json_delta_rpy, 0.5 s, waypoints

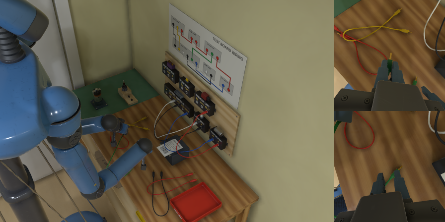R 458 30 60, 15 54 -83, 97 -25 1, 22. L 438 152 126, 45 35 -82, 61 -79 0, 10. Base. Camera -58 -1029 1437, 40 62 -68, 84 -54 0

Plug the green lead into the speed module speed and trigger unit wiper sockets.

{"right": {"position": {"x": 3.8, "y": 3.5, "z": 0.4}, "rotation": {"roll": 0.7, "pitch": 0.3, "yaw": -16.8}}, "left": {"position": {"x": 39.0, "y": 26.7, "z": -1.1}, "rotation": {"roll": 0.2, "pitch": -0.4, "yaw": -16.1}, "grip": 0.00}, "base": {"forward": 0.0, "left": -0.2, "turn_left": 0.0}}
